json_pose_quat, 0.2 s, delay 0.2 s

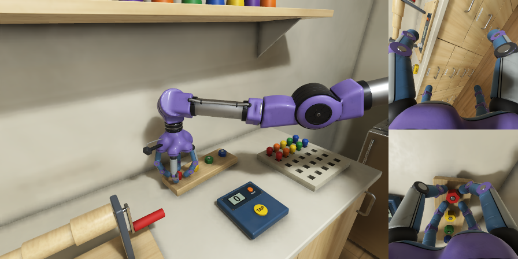R 776 -440 55, 2 -1 -100, 0 -100 1, 46, tips 0 -33 179, 33 0 179, 0 33 178, -33 0 179. L 694 356 39, 34 -78 -52, -94 -26 -22, 195, tips 0 110 179, 110 0 179, 0 -110 179, -110 0 179. Camera 685 167 519, 3 -90 -43, -100 -1 -4
{"right": {"position": [0.776, -0.440, 0.055], "rotation": [0.003, 1.000, -0.002, 0.010], "gripper": 0.046, "thumb": [0.000, -0.033, 0.179], "index": [0.033, 0.000, 0.179], "middle": [0.000, 0.033, 0.178], "ring": [-0.033, 0.000, 0.179]}, "left": {"position": [0.694, 0.356, 0.039], "rotation": [0.213, 0.662, -0.569, 0.439], "gripper": 0.195, "thumb": [0.000, 0.110, 0.179], "index": [0.110, 0.000, 0.179], "middle": [0.000, -0.110, 0.179], "ring": [-0.110, 0.000, 0.179]}}

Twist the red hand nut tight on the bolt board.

{"right": {"position": [0.776, -0.439, 0.054], "rotation": [0.004, 0.949, 0.315, 0.007], "ring": [-0.033, 0.000, 0.178]}}
